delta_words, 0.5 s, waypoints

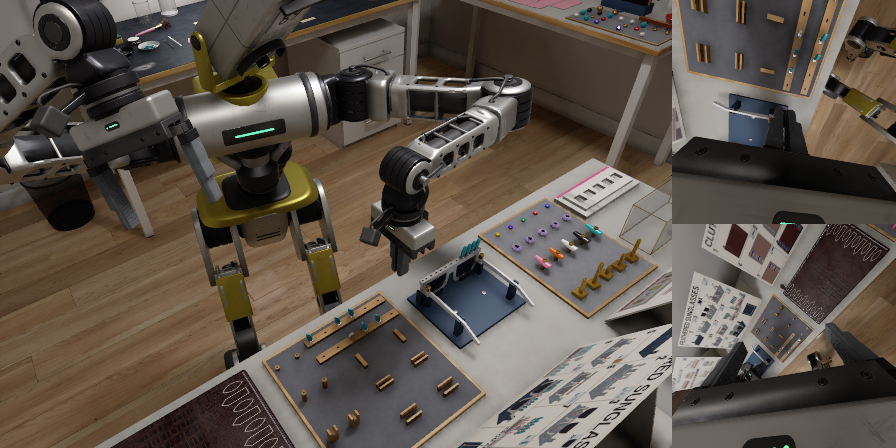R -218 366 459, 31 90 -32, -94 34 6, 110. L 81 652 616, 0 100 0, -57 0 82, 4. Base. Camera 799, -3 66 75, 100 5 0

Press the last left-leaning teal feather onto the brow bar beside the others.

R right 0 L right 105 down 3 away 70 cw 1 close 4 B500500500
